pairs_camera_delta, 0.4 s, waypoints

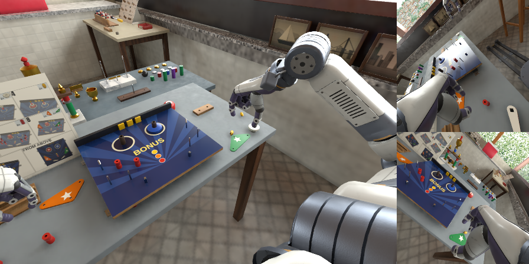R 129 -42 557, 0 76 65, -71 -46 54, 38, tips 15 11 125, 15 83 126, 6 43 74, -10 40 66, -22 39 60. L -394 172 430, 0 76 65, -72 45 -53, 15, tips 15 -25 124, 15 -68 125, 6 -44 74, -10 -40 66, -21 -39 60. Base. Head -39 40. Camera 1335, 0 -76 -65

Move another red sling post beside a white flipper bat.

R: position x=+0 y=+0 z=+0 rotation rx=+0.0 ry=+0.1 rz=-0.1 grip=+1 thumb thumb_x=+0 thumb_y=+0 thumb_z=+0 index index_x=+0 index_y=+0 index_z=+0 middle middle_x=+0 middle_y=+0 middle_z=+0 ring ring_x=+0 ring_y=+0 ring_z=-1 little little_x=+0 little_y=+0 little_z=+0 | L: position x=-66 y=+60 z=-34 rotation rx=-0.3 ry=+2.8 rz=+2.4 grip=-1 thumb thumb_x=+0 thumb_y=+0 thumb_z=+0 index index_x=+0 index_y=+0 index_z=+0 middle middle_x=+0 middle_y=+0 middle_z=+0 ring ring_x=+0 ring_y=+0 ring_z=+0 little little_x=+0 little_y=+0 little_z=+0
